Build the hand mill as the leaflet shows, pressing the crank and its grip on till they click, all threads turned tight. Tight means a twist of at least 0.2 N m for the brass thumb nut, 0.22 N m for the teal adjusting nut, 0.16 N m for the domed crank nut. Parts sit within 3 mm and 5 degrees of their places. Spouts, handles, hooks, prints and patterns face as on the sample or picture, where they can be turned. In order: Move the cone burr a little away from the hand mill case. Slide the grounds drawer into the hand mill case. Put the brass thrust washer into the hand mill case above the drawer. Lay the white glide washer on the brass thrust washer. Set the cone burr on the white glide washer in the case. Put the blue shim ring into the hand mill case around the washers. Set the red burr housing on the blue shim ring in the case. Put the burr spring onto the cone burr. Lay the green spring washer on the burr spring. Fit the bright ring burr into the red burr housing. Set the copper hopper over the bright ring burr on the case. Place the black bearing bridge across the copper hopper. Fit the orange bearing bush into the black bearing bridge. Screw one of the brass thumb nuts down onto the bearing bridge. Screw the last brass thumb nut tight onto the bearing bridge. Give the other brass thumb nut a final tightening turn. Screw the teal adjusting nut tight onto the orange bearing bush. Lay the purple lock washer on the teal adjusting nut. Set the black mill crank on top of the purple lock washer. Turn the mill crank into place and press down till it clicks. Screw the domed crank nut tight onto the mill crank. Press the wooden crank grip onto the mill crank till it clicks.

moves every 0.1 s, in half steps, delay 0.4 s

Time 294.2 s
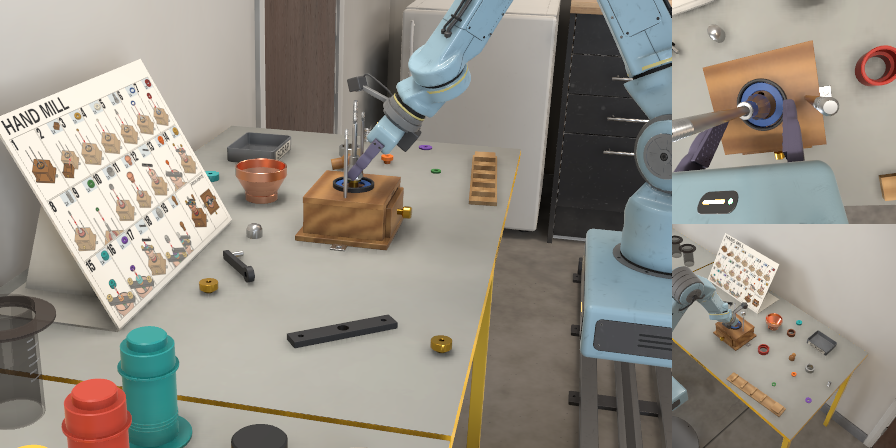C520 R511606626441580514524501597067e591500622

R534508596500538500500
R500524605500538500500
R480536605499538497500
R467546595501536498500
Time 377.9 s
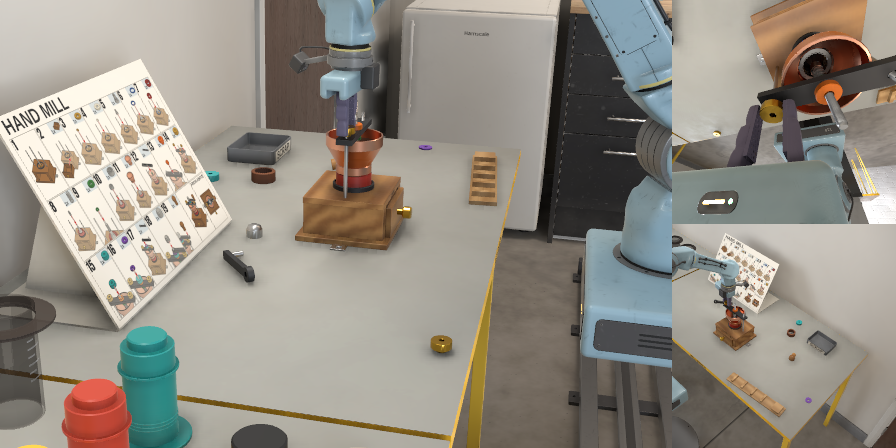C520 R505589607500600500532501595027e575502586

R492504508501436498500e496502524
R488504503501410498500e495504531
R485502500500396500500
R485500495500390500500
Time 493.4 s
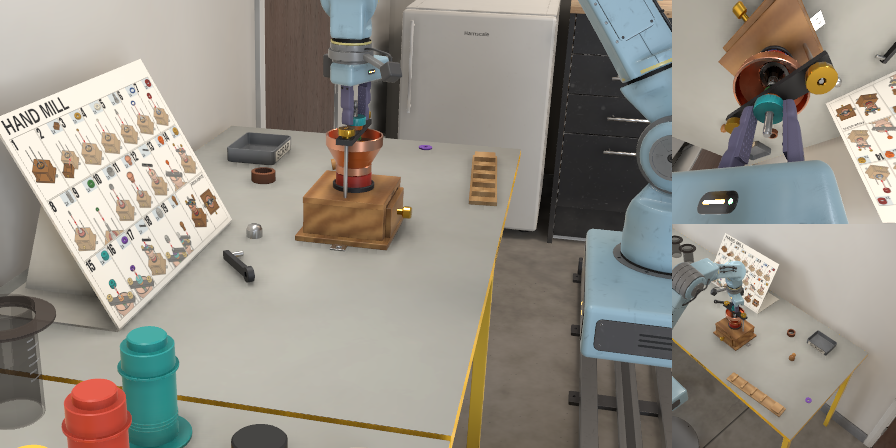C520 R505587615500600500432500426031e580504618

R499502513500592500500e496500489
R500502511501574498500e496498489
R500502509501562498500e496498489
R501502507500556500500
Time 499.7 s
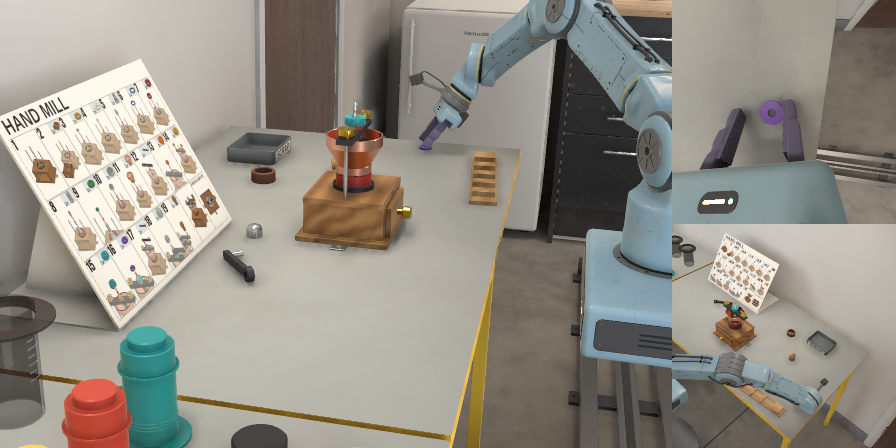C520 R546630746441581499498500600045e608552681

hold
R500500500
R499488497
R496472489
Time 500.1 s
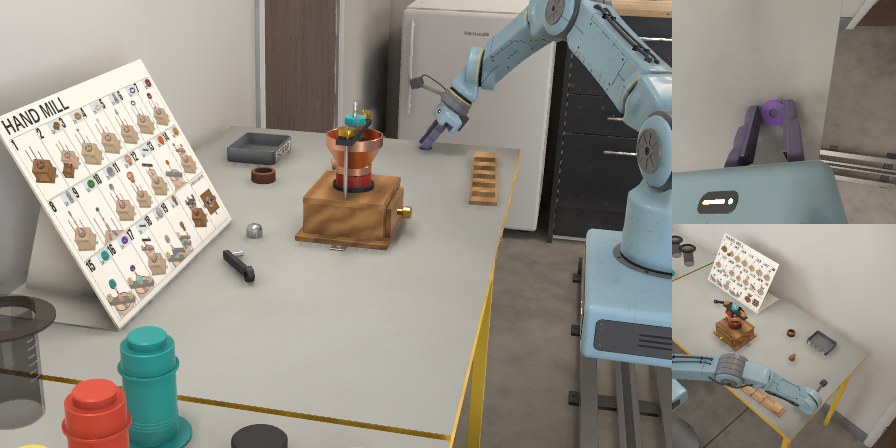C520 R546631745441581499498500600026e608553681

R488462467500496500500
R483462440498494499500
R475456417498492499500
R468450403500490500500e504422456
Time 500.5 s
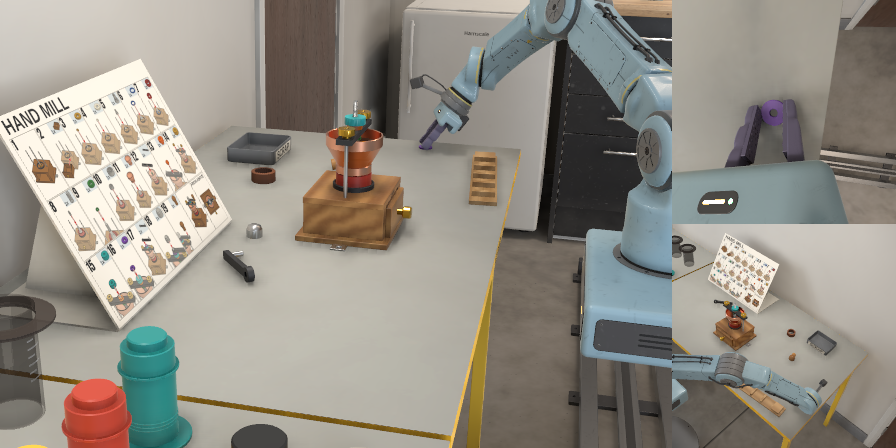C520 R546630745441581499498500600025e608552680

R468448399500488500500
R468448399500488500500
R468448399498488499500
R468448399498490499500
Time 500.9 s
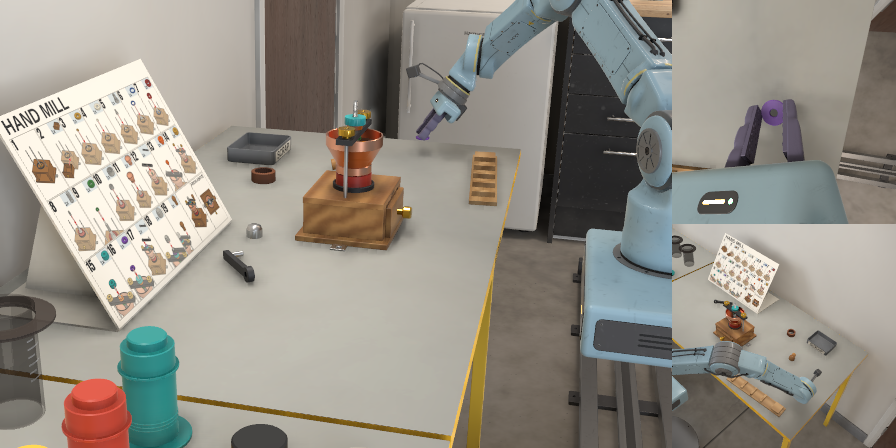C520 R542622733441581496494500600025e608539674

R468448399500490500500
R468448399500488500500e500446445
R468448399498488499500
R469448397497488501500
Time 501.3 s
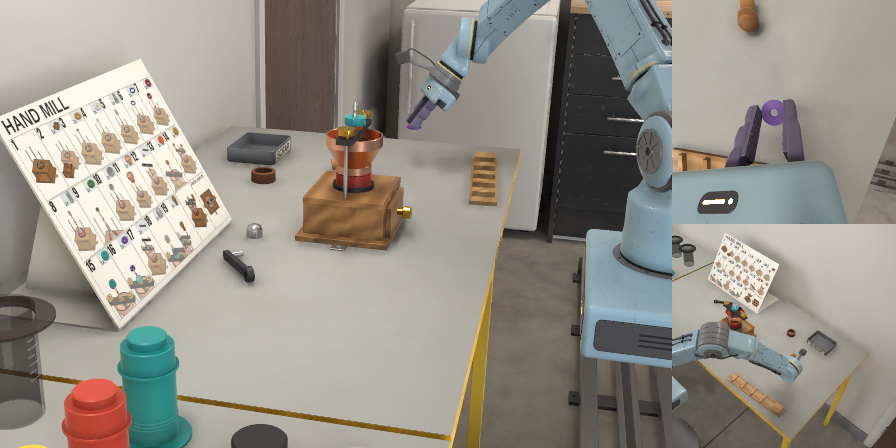C520 R536611711442581492485500599025e608523663

R466450398499490502500
R468450399500490500500
R466450398500488500500
R467452396500488500500
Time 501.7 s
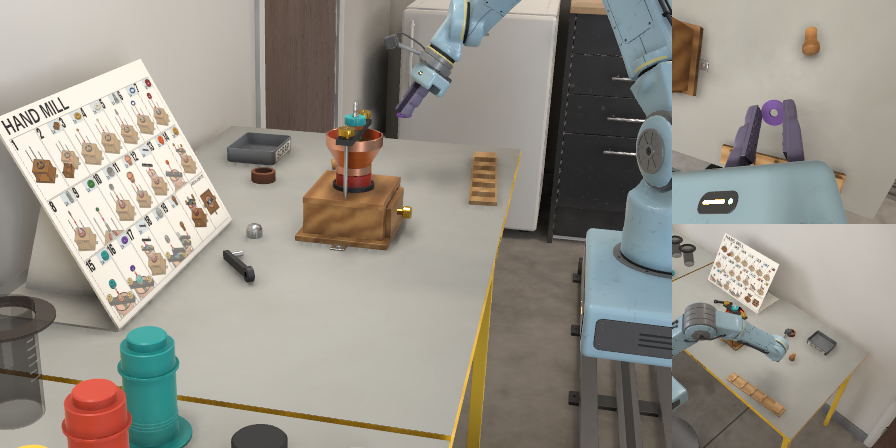C520 R529599689443581487478500597025e607511650

R467454396500490500500
R467454396500490500500e501476444
R467456396500488500500
R468462399500488500500
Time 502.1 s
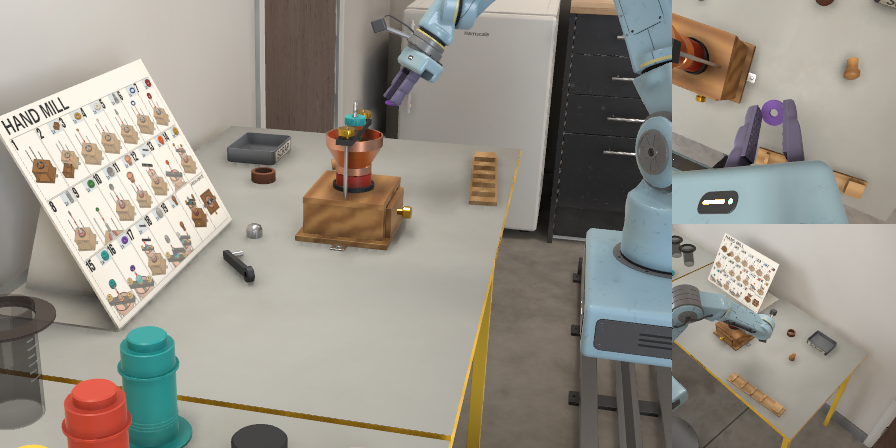C520 R522589666444581482470500595025e605502636

R469472406498490499500
R474480419498492499500
R482488442499494502500
R488496462
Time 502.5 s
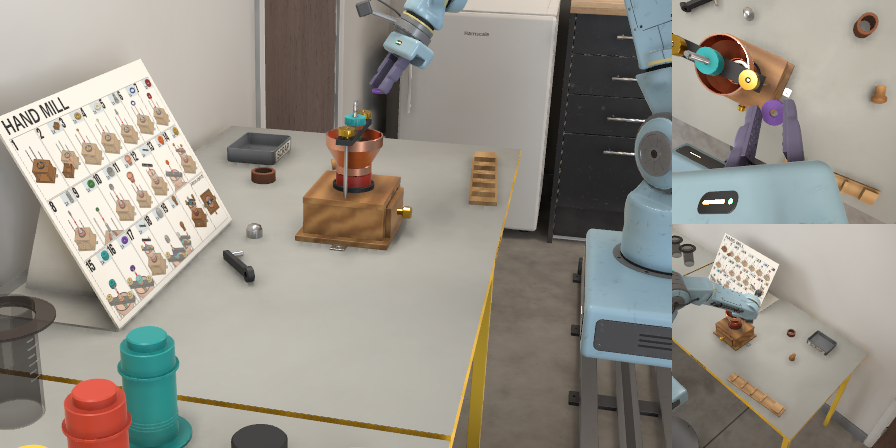C520 R515579643446581478462500593025e605496623

R496500485
R498500495
hold
hold
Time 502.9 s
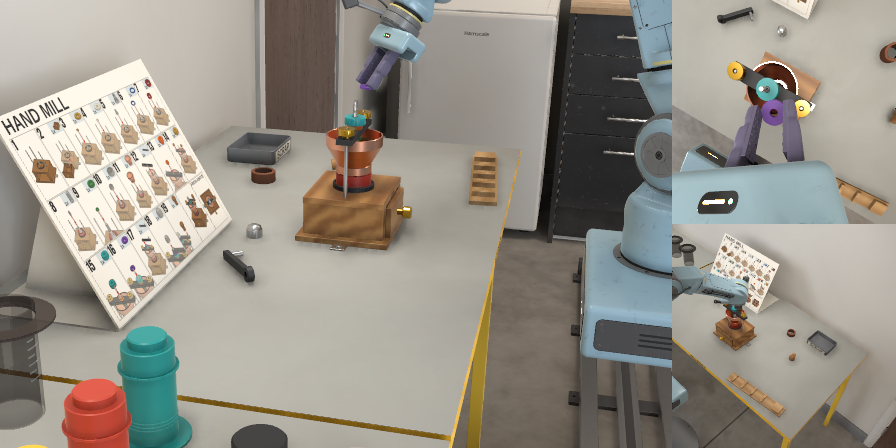C520 R510574625447581474456500590025e604493615

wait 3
R493502495
R487506490
R482508486
R482510486
R489514491
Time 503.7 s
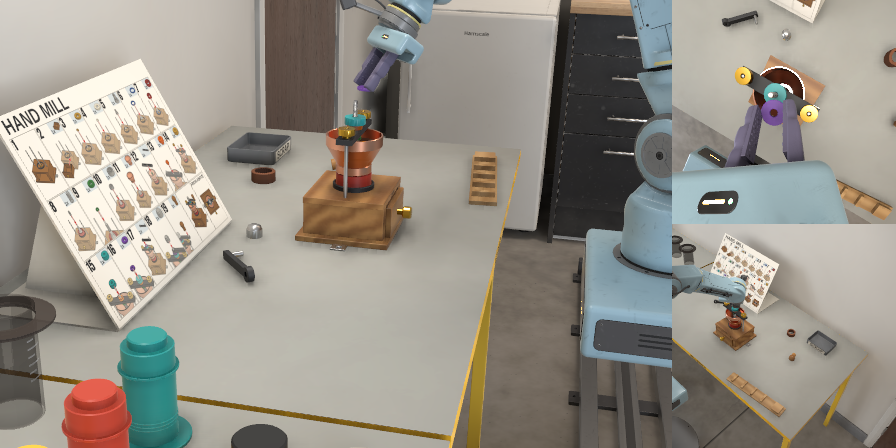C520 R509574623447581474456500590025e604493614

R495518498
R501516498
R501514498
hold
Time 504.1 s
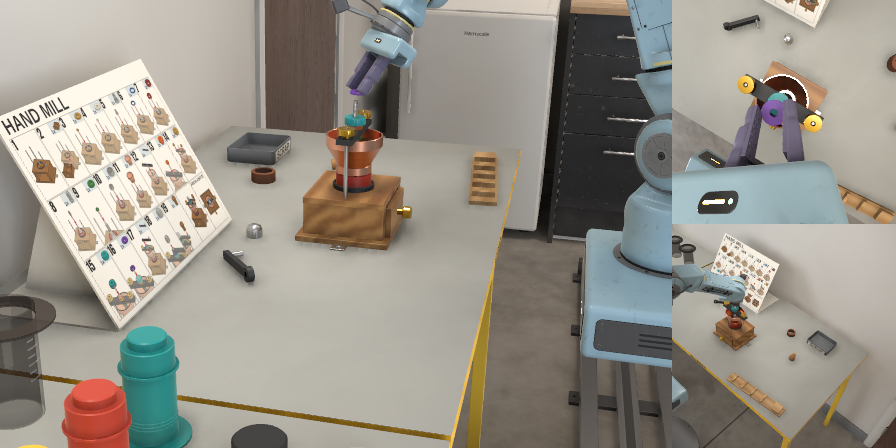C520 R506576620447581474456500590025e601494615

hold
R500500500
hold
R500502500
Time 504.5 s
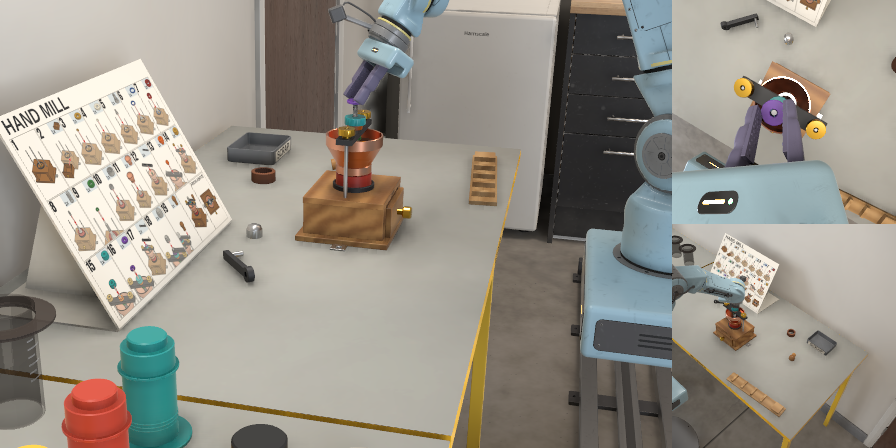C520 R505579620447581474456500590025e600495616

R500510500
R500520500
R500522500
R500518500
R500510500
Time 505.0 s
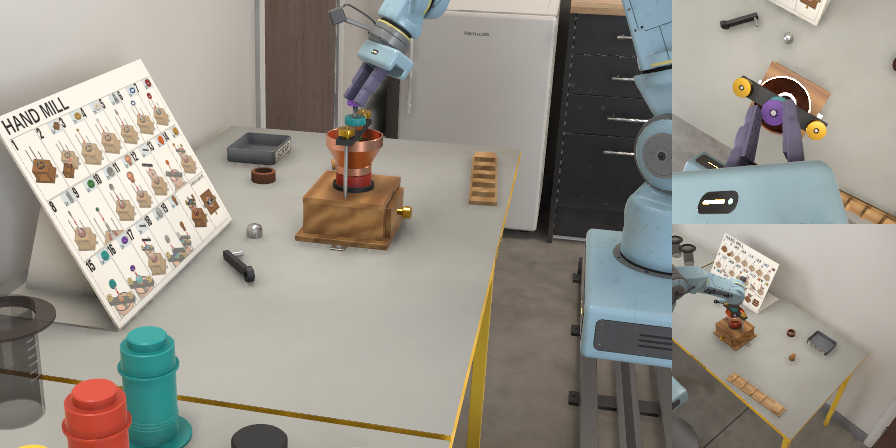C520 R505580620447581474456500590025e599495616

R500504500
hold
hold
R500500500500500500512
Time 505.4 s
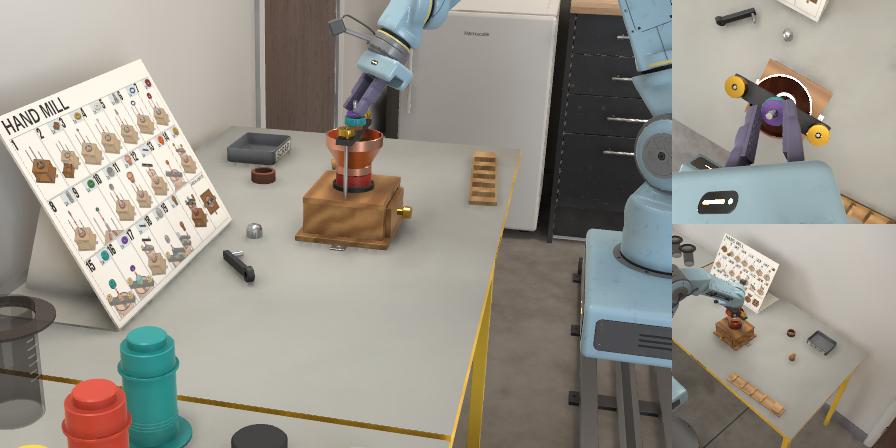C520 R505584620447581474456500590025e598496618

hold
hold
hold
R503494503
R508486508
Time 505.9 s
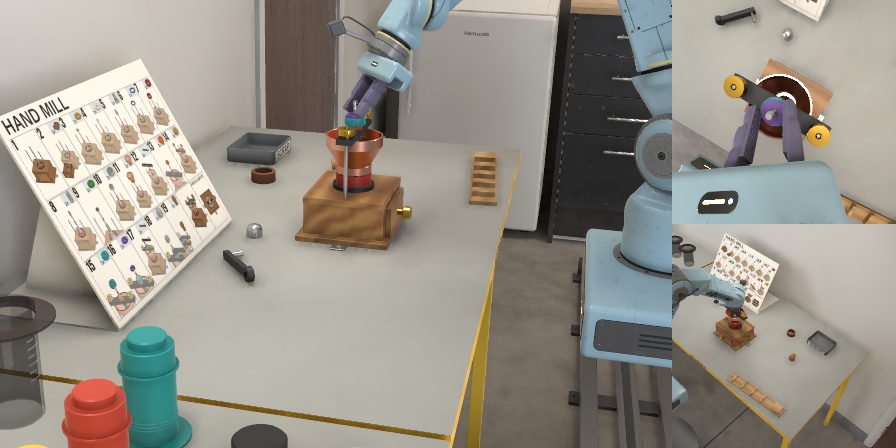C520 R505584620447581474456500590031e598497619

R514470513500498500486
R522454514502496501500
R517448505503484499500e525490489
R499454487505464493500e501502507
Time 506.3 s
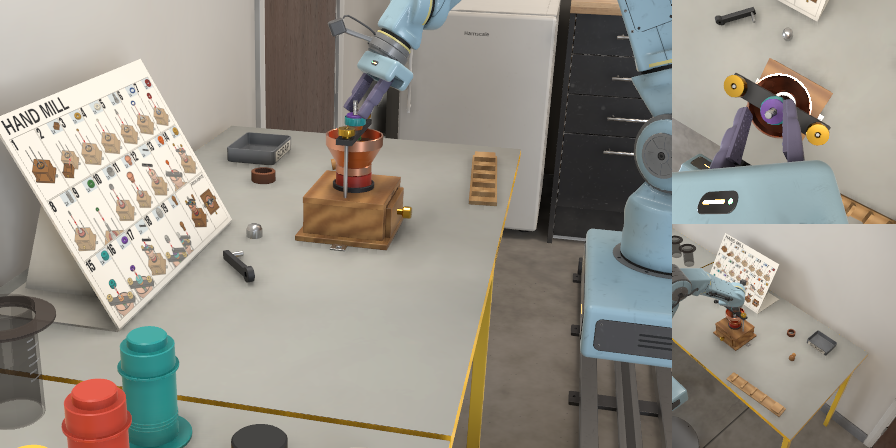C520 R506583621447581474456500590038e598496618

R478474475507448490500
R466494468509442489500
R460510467510440491500
R458516466512440492500
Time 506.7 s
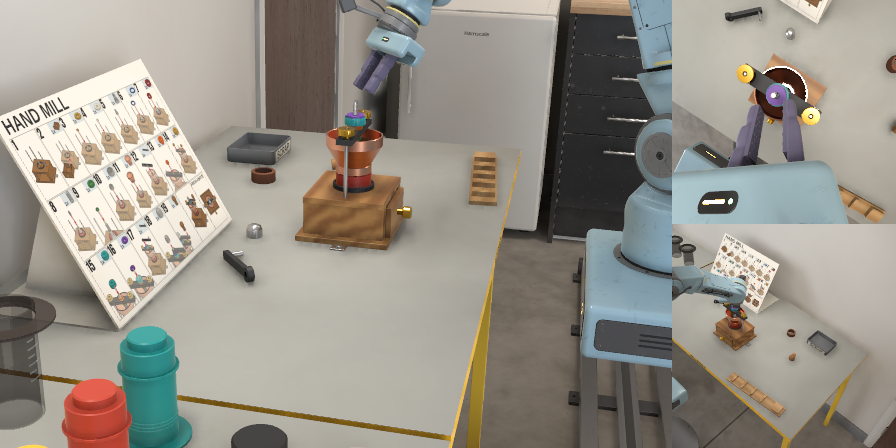C520 R509574622450581471448499586024e603494615

R460520467511442494500
R460522467513442495500
R461526470512442497500
R461528470513442499500
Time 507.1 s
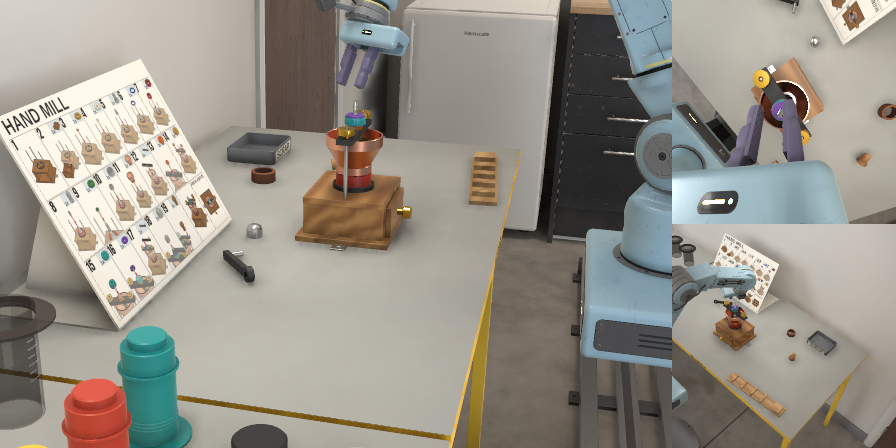C520 R502573615472587460417498556024e593499622

R462528472513442499500
R465528471514440502500
R464532473514442504500
R464532473514442504500
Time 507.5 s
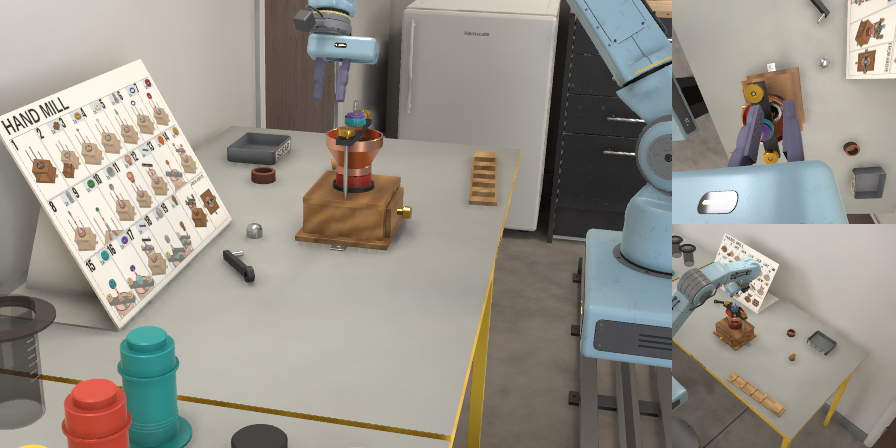C520 R493578609492591460401498514024e578509625

R464532473513442506500e445546480
R464532473512442507500
R464534473511442509500
R465536471511442509500
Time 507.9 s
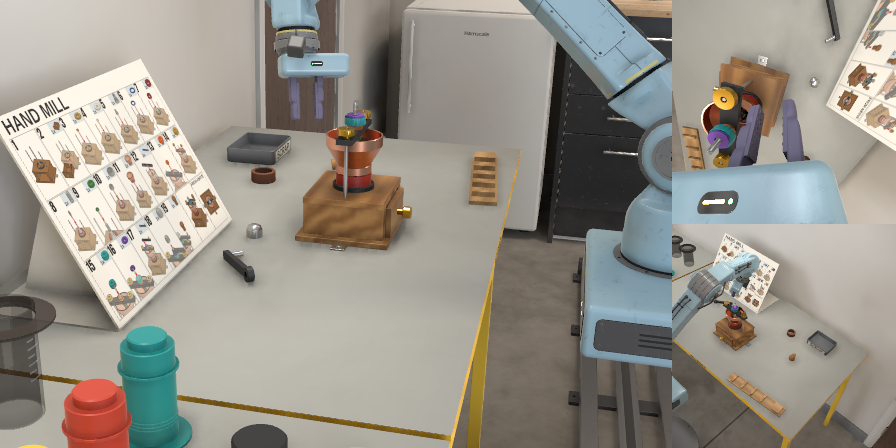C520 R485584603507595470405497470024e563519623

R466538472509442510500
R467540475508442512500
R470540474505440513500
R471540472505442513500
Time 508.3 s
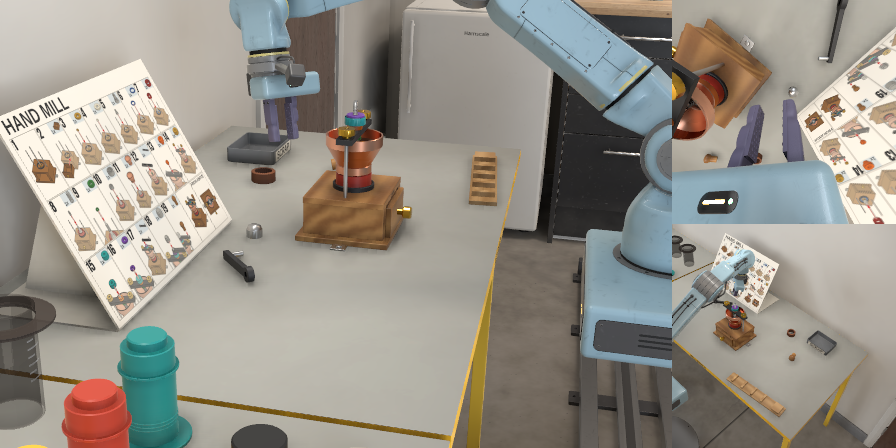C520 R478591597512598483427497432024e553528617

R473542473503442514500
R475544472503442514500e483526499
R480546471501442513500
R482548470498442514500
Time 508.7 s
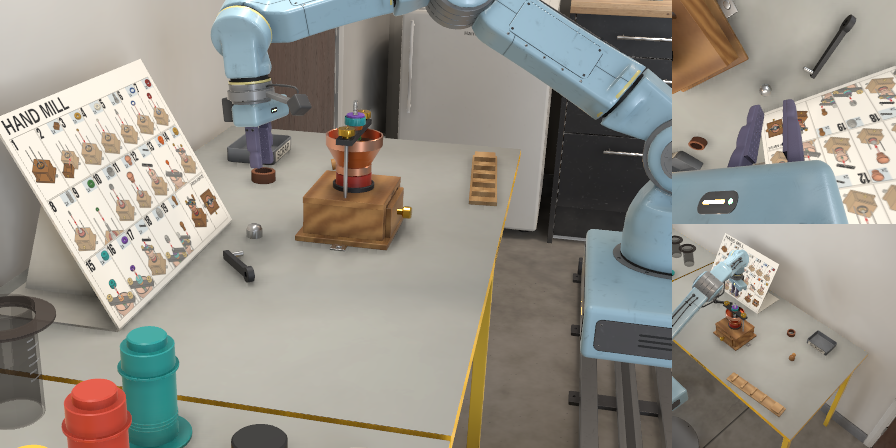C520 R471600591508599492464496407024e546535612

R488548473496444514500
R493546475496446514500
R498538479495456511500
R502528486497470507500
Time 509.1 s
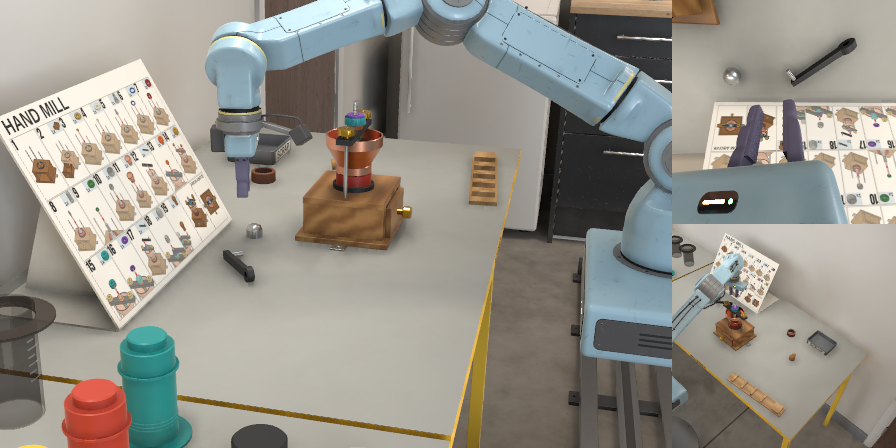C520 R466609585501600496508495400024e542541610

R501516492498482504500
hold
hold
hold
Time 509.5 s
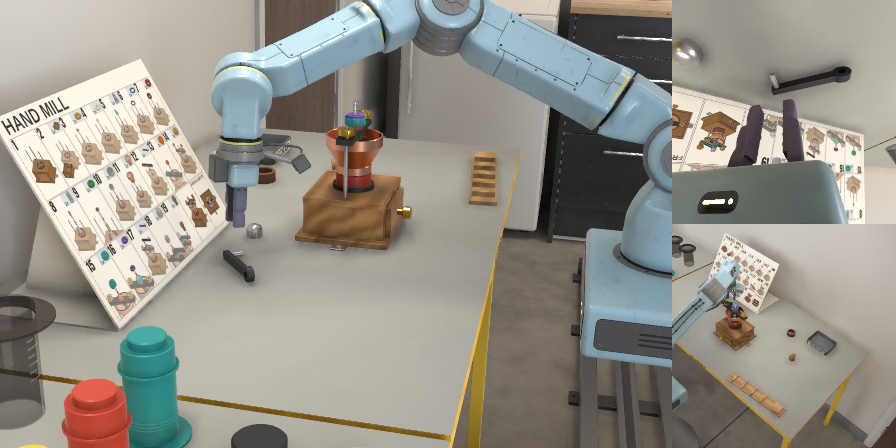C520 R464619580494599492543495410024e540545612

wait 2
R500514504499502502500
R501528507499506502500
R500540509497506501500
R499542508
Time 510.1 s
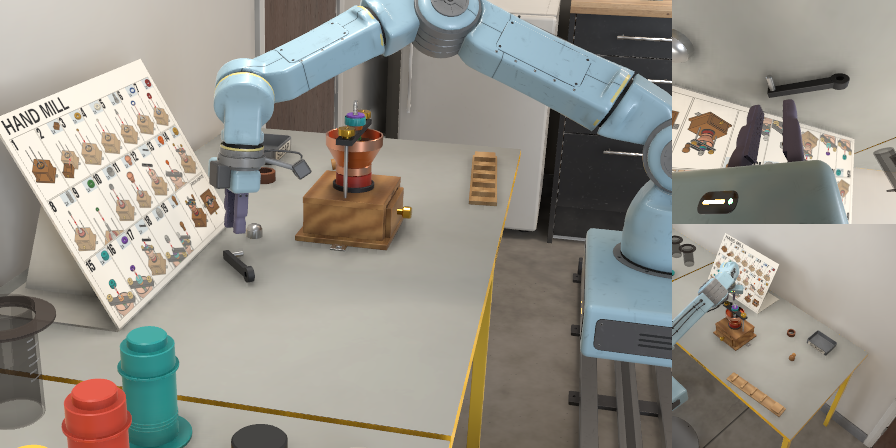C520 R464620579494599491548495413024e540546613

R499538508
R498528504500502500476
R499516502
Re500506504
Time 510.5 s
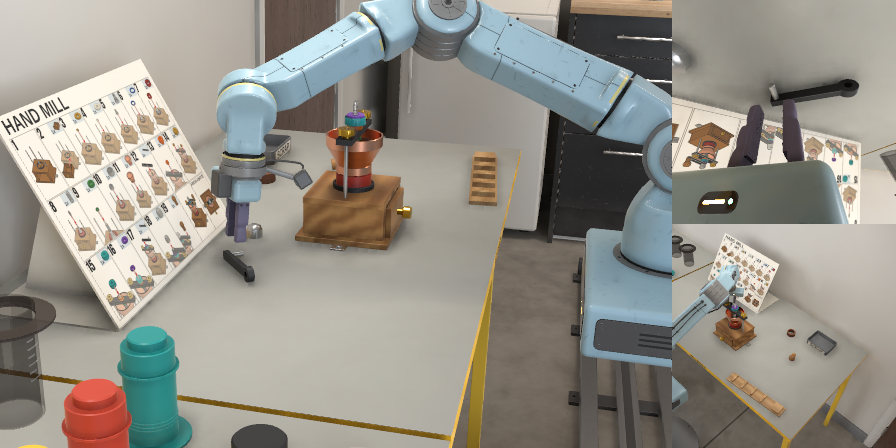C520 R465625580493599490546495411024e539548615

hold
hold
hold
R500496500
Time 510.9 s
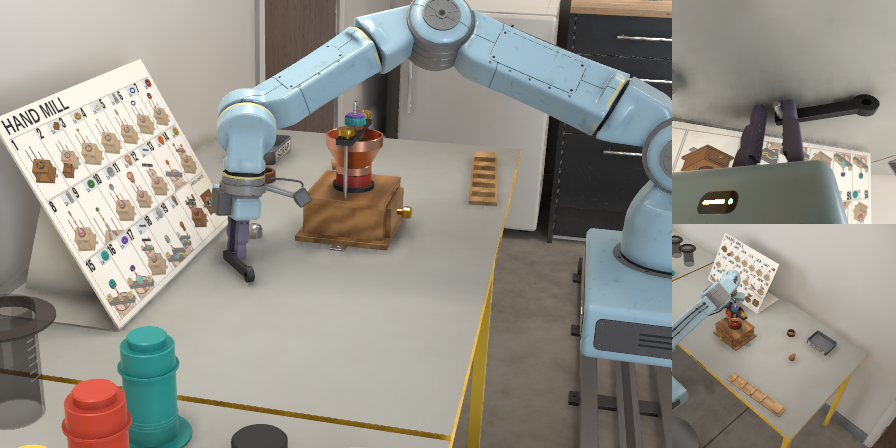C520 R464631581493599490545494411015e538551615

R500486500500498500500
R503472503502496496500
R509456508508488486500
R513446515516478474500
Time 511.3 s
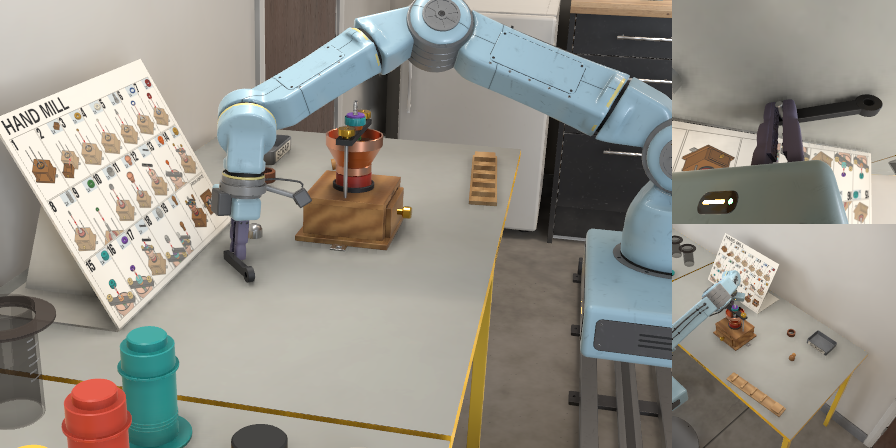C520 R464631581493599490545494411006e538552616

R521438518522470466500
R525432522528466462500
R529428524531464463500
R528430525533464464500
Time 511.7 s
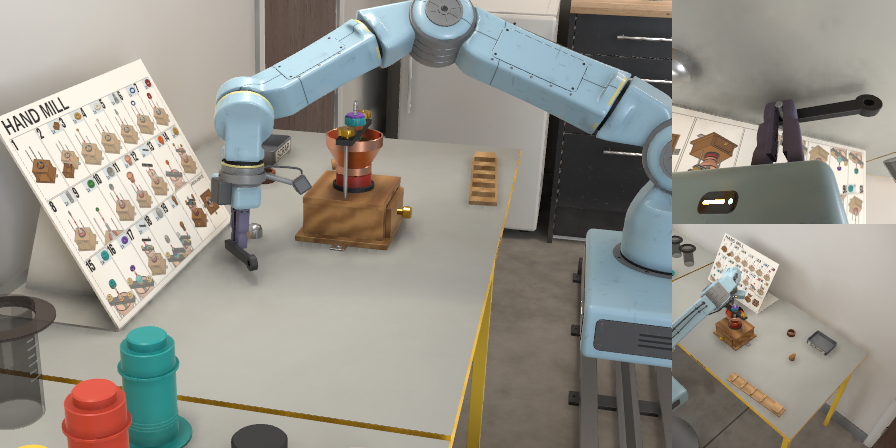C520 R465626582497600492548495413006e539549614

R529428528534464467500
R529430528536464468500
R529428533541464472500
R527430534542464475500
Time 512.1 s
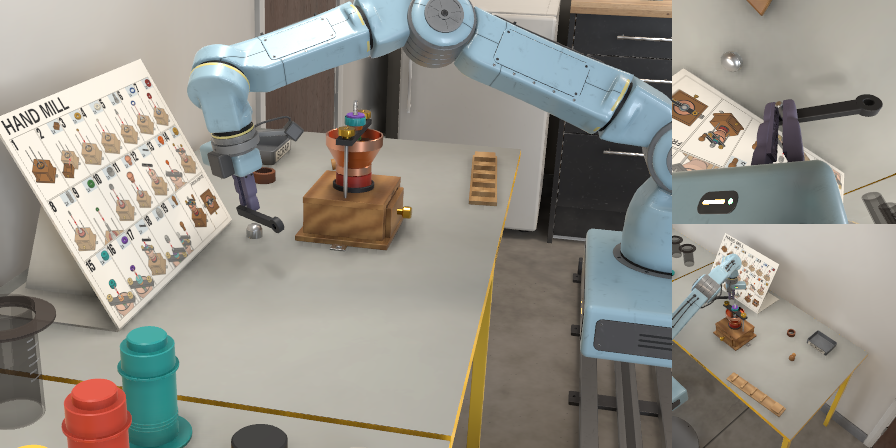C520 R470612587522597514567496426006e537547600

R528428536543466477500
R525430537545466478500e533452471
R524432539547464483500
R525434542548464486500
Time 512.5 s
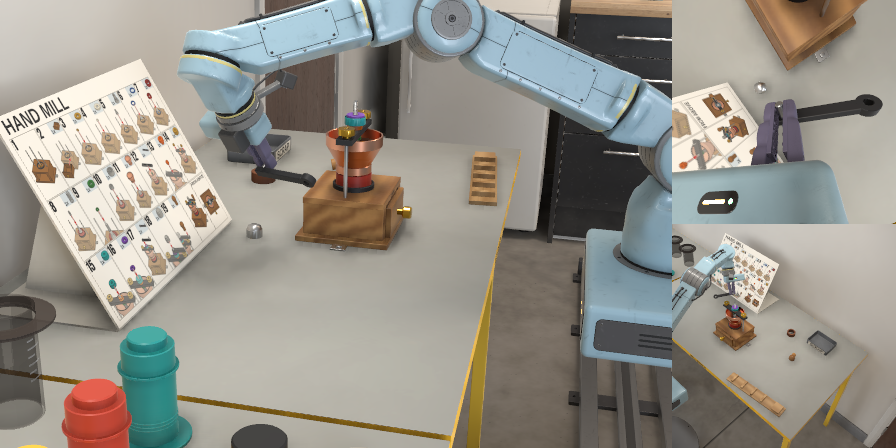C520 R476597594534582546583496444006e538543586

R526436546547464488500
R521444551545466491500
R516460553543468497500
R511476551538470497500
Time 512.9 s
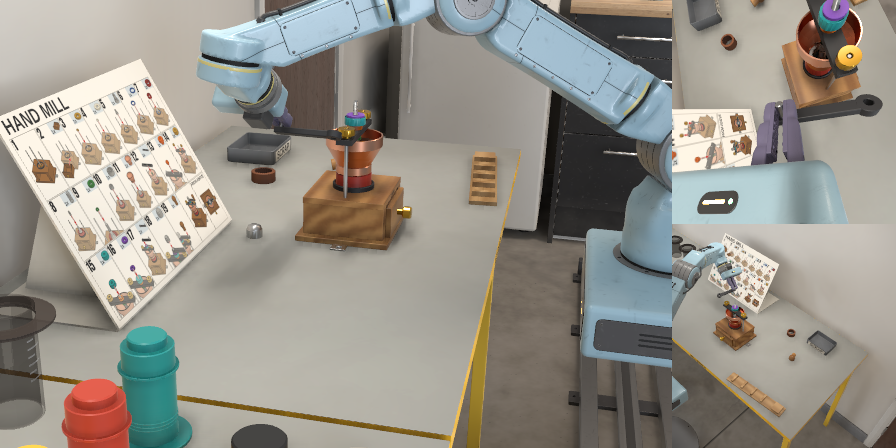C520 R482582602529557577594498467006e544533580

R505490539529478499500e514484513
R502498525517488501500e503494512
R501500513509494500500
hold
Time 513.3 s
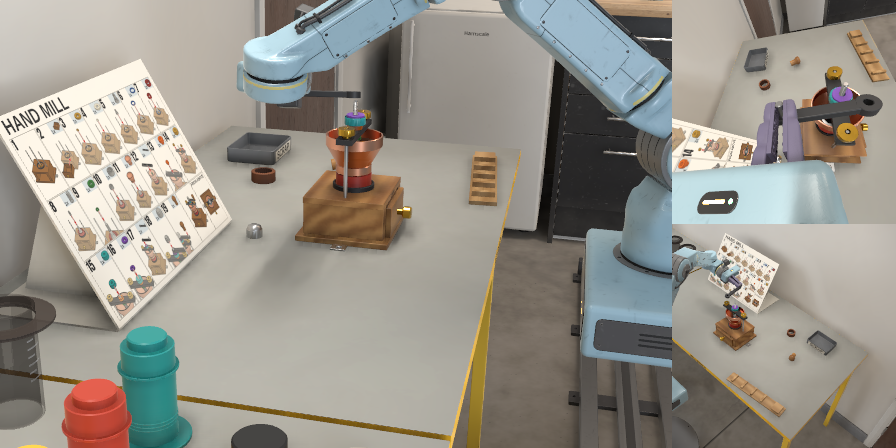C520 R486570612508526596600500491006e553521578

hold
hold
hold
hold
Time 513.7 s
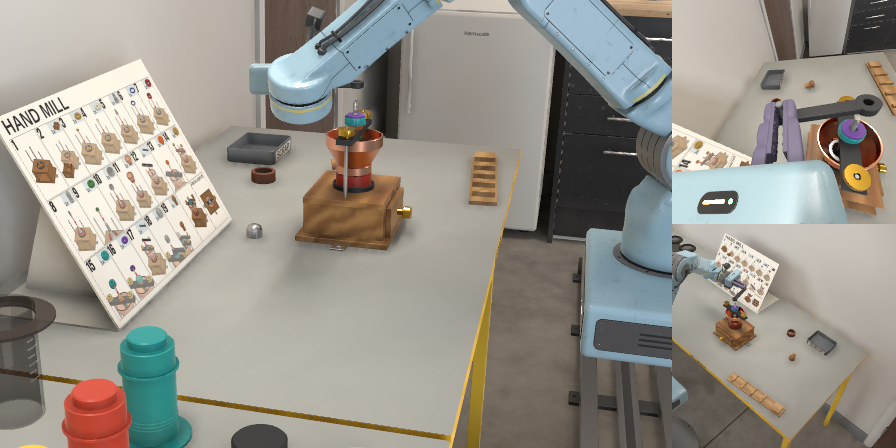C520 R487569619497510599600500503006e555519581

hold
R500510500495500502500
R499520502490500502500
R498524504491500500500
R500522504
R500520500497500501500
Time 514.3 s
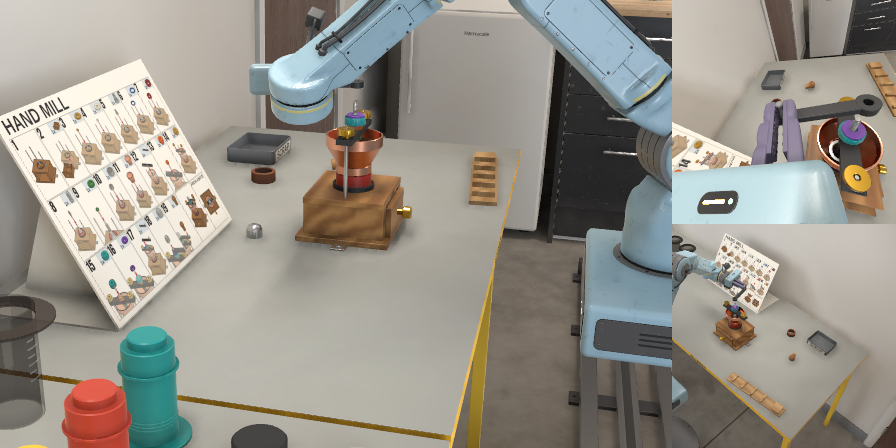C520 R487569618497511599600500503006e555519580

R500516500
R500510500
hold
hold
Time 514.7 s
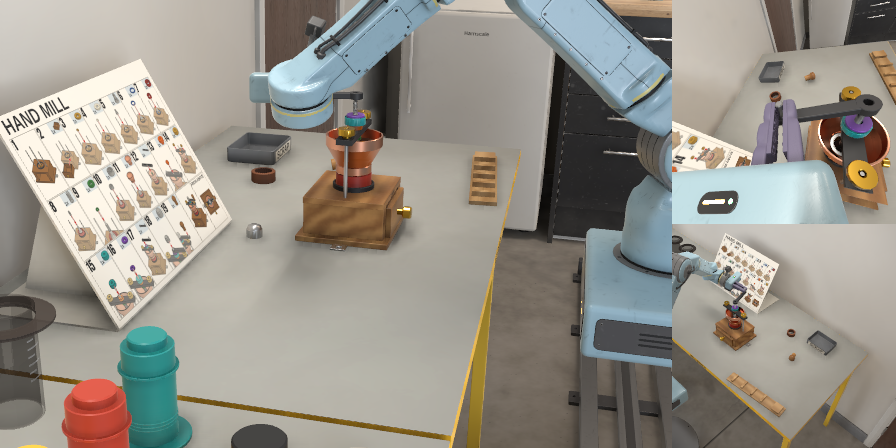C520 R487574619497516599600501503006e554520582

hold
R500508500
R500516500
R500516500
R500512500
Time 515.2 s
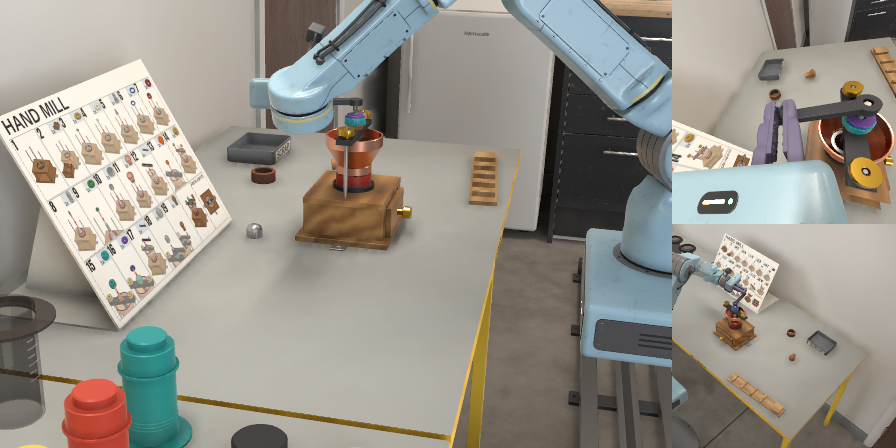C520 R487576619497516599600501503006e553520583

hold
hold
hold
R500502500498500499510
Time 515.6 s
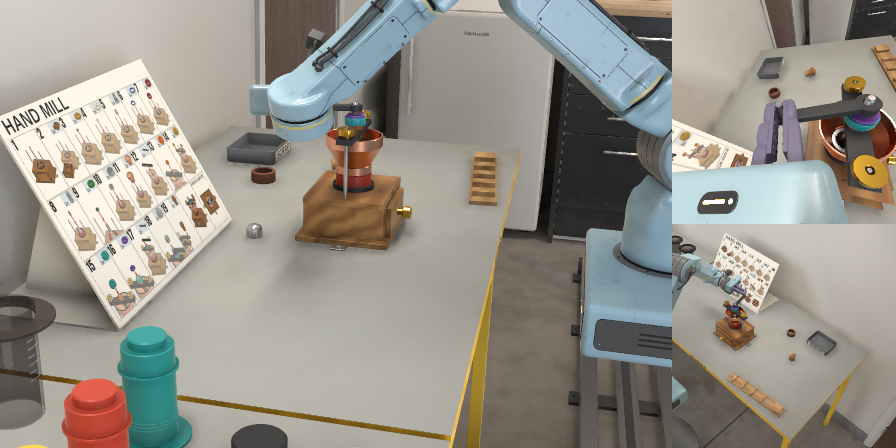C520 R487578619497516599600501503006e552522582

hold
R500502500499500502500
R500500500
R501500498
R502496490
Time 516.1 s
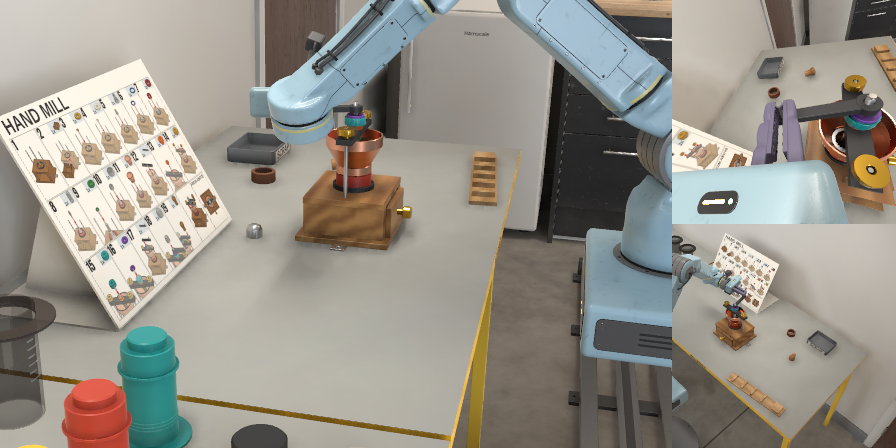C520 R487579619497516599600500503007e552522582

R506492476
R508486458498502499500
R506482446494506499515
R512482448482520501500e503500484
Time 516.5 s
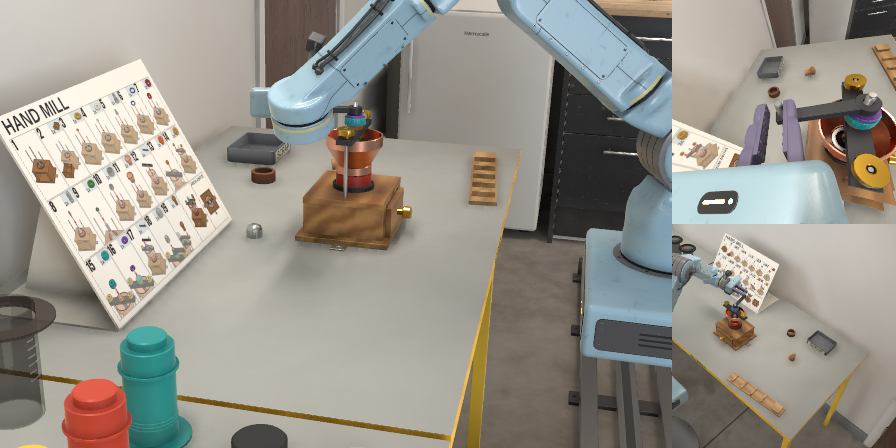C520 R487579619497516599600501503017e552522582

R519486462470534504500e500502500
R525486478463542505500e500500511
R529486489462544507500
R528488501462544512500
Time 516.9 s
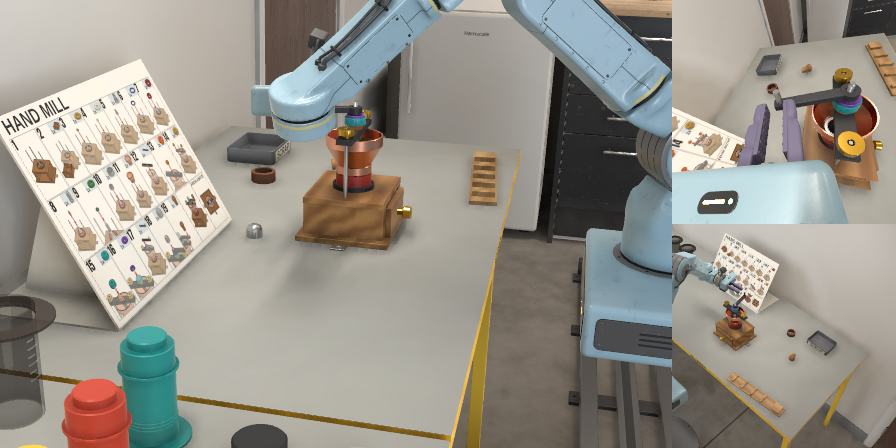C520 R488577611499518598600501501017e553521578

R527488508463544514500
R527490512464544517500
R527492514466544522500
R523494517467546525500
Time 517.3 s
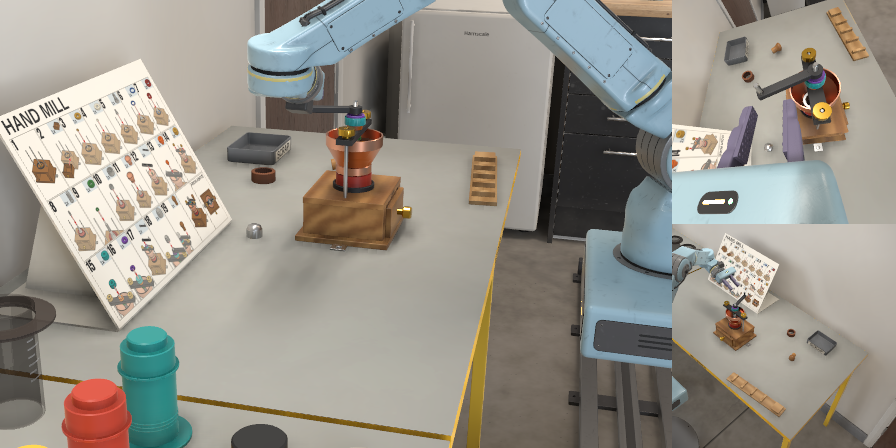C520 R494573605524542587596501473031e554521579

R521494516469544526500
R521496518473544527500
R521496518476544531500e540472563
R518500519477544533500
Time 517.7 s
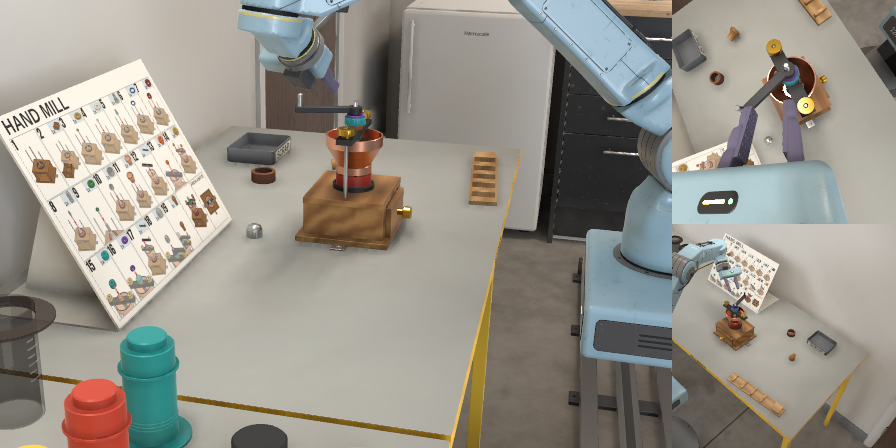C520 R499571607541567561582501443032e556517589

R517504521478544534500
R516508518482544536500
R513512515486544537500
R508518506490542537500
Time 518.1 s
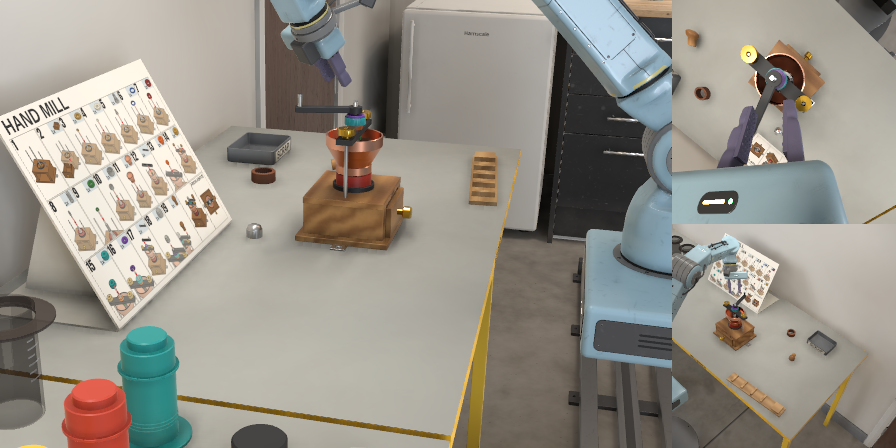C520 R504570611540586531558502419032e563512602

R504524500493542536500
R501520498494534528500
R501514498496522520500
R498508499500510511500
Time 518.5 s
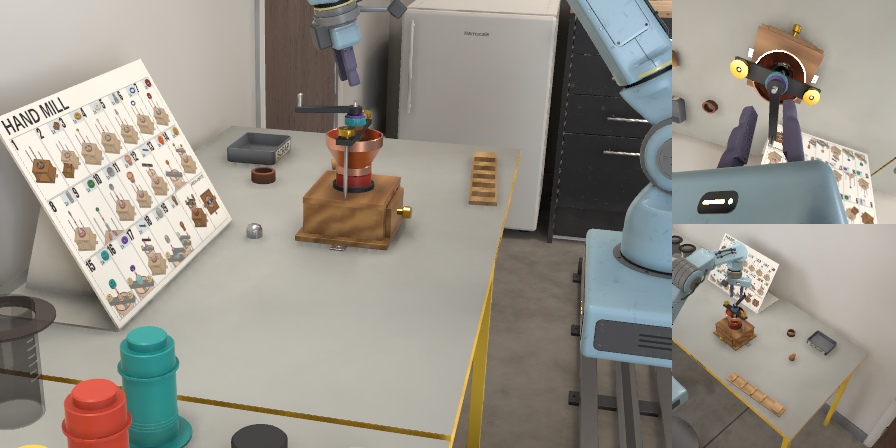C520 R507572615522597507529501404032e575505610

hold
hold
R500500500
hold
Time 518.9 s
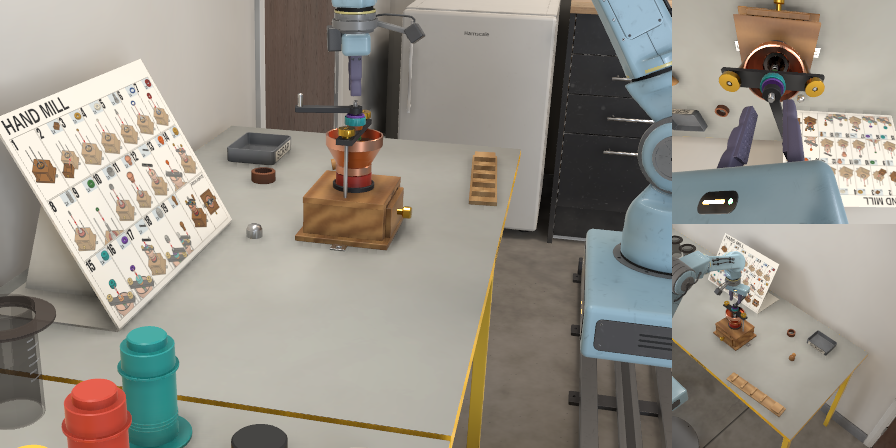C520 R508576614502600500504500400032e584500611

hold
hold
R502508501
R503518499
R502524501500502500500
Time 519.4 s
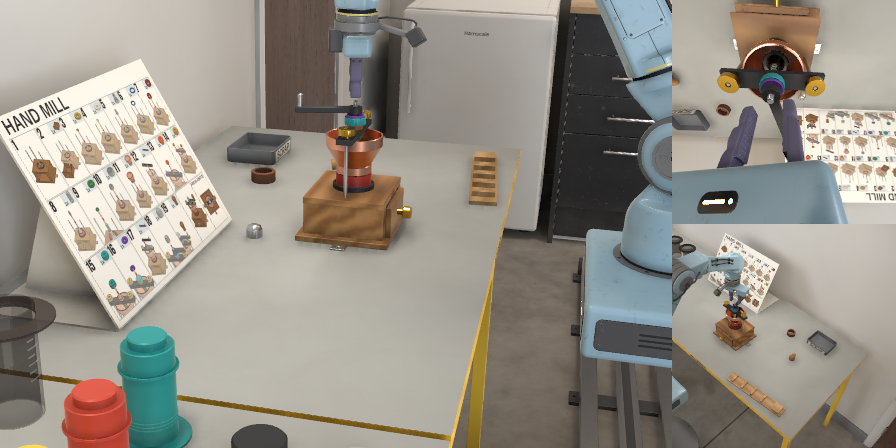C520 R508577614500600500503500400032e585500611

R502526501
R501522503
R500514504500500500468
R500506504
hold
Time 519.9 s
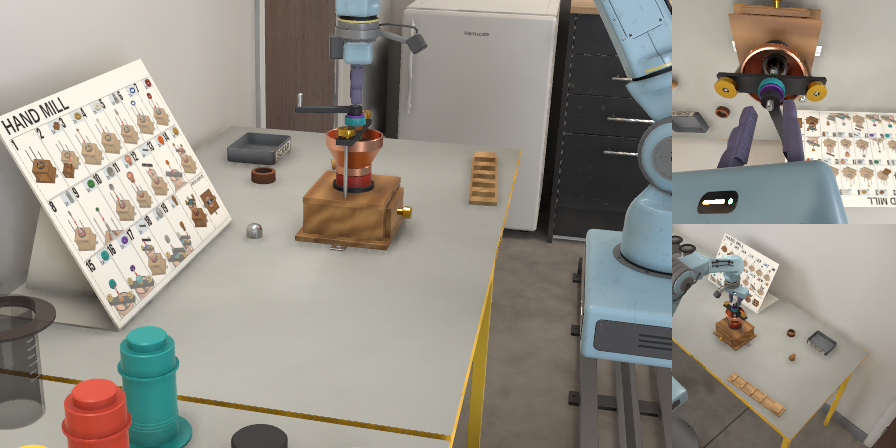C520 R508580614500600500503500400031e584500611

hold
hold
hold
R499500497500502500500
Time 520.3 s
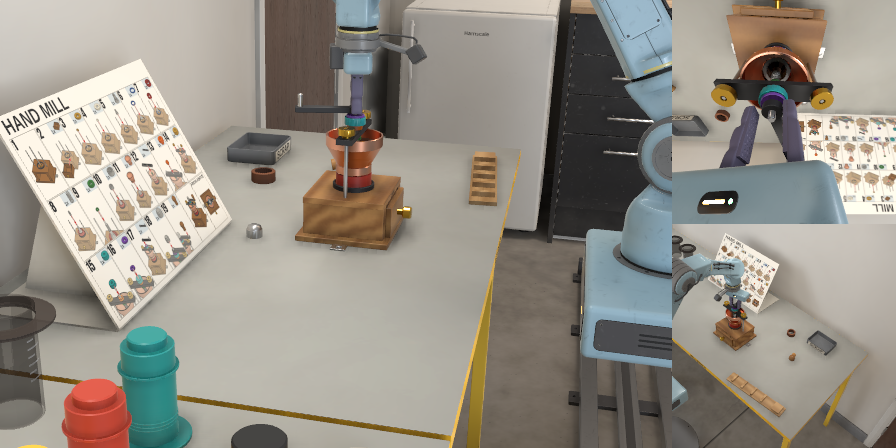C520 R508583615500600500502500400025e583501612

R498500499500514500500
R496500498500528500500
R494500499500546500500
R494500499500562500500
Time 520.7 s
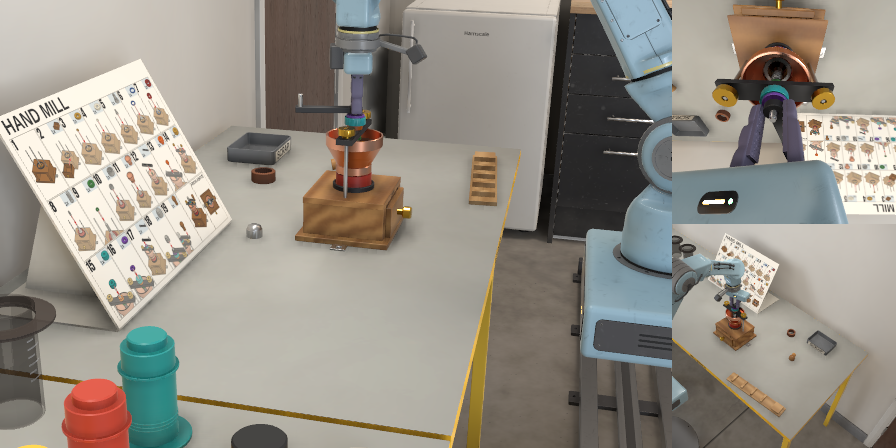C520 R508583615500600500502500400022e583501612

R493500501500570500500
R492500503500572500500
R494500504500572500500
R494500504500570500500
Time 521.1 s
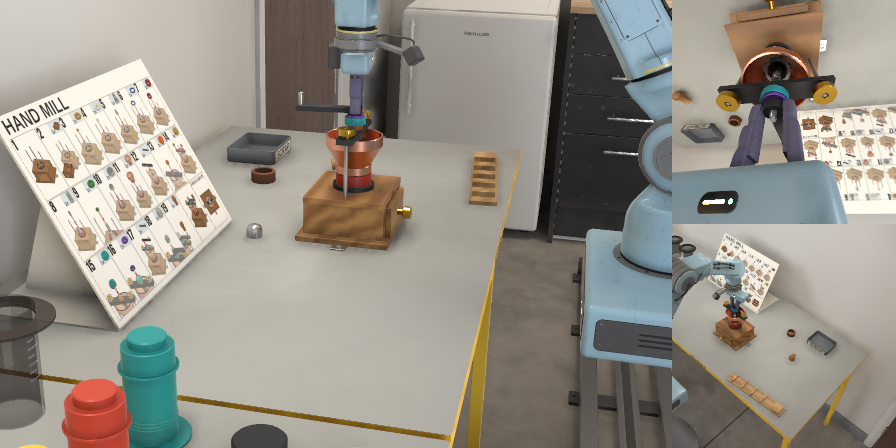C520 R508583615500600500482500402022e582501610

R496500505500572500500
R497500507500572500500
R497500507500572500500e495500496
R498500505500570500500
